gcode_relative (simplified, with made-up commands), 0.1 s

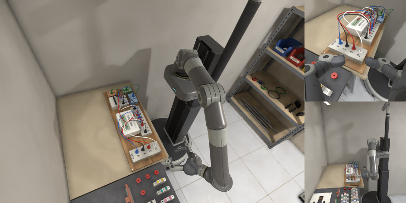R 329 416 1047, 38 -82 -42, -91 -42 0, 41, tips 0 -33 158, 30 122 160, 0 31 160, -30 124 157. Base. Camera 681 671 1952, -34 -55 -76, -90 41 11

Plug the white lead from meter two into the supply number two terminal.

M2
